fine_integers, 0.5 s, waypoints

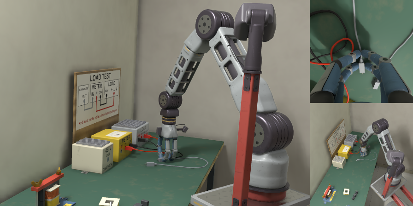R 787 -6 16, 0 0 -100, -97 25 0, 0, tips 18 -8 147, 18 8 148, -18 15 146, -18 -14 147. Base. Camera -388 990 492, 78 -61 -16, -61 -79 6
78717,-611,1600,-19191,24838,9,0,1827,-801,14712,1842,751,14767,-1842,1519,14631,-1842,-1383,14718,0,0,0

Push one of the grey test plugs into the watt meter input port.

79265,1730,6413,-17163,26283,3,0,1830,1973,13157,1842,-2953,12213,-1842,-1843,12725,-1842,2159,12559,8,6,3
